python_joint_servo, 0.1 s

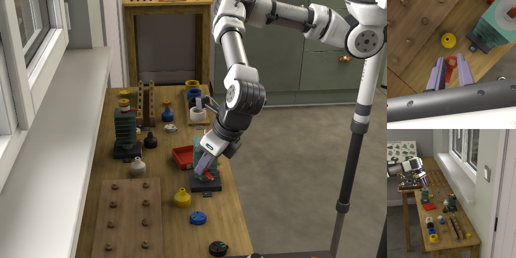R joints 6 107 -106 101 -96 89 131, 695 286 127, 35 -26 -90, -59 -80 0, 20. Torso joints 658. Base. Camera 795 1219 737, -7 -87 -48, -100 8 0
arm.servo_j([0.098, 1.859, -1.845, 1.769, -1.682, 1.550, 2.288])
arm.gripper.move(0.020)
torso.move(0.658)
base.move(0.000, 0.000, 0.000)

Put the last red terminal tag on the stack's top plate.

arm.servo_j([0.194, 1.898, -1.811, 1.881, -1.711, 1.492, 2.135])
arm.gripper.move(0.011)
